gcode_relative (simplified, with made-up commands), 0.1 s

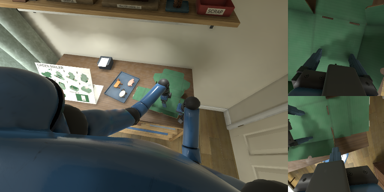R 438 -131 96, 14 0 -99, -1 -100 0, 0. L 542 -14 18, 0 -26 -97, -100 0 0, 89. Base. Camera 84 23 834, 47 16 -87, 33 -94 0

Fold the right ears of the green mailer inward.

T1 G91 G1 X12.2 Y0.0 Z-1.0 A0.0 B0.0 C0.0 S0.5
T2 G91 G1 X0.0 Y0.0 Z0.0 A0.0 B0.0 C0.0 S90.0
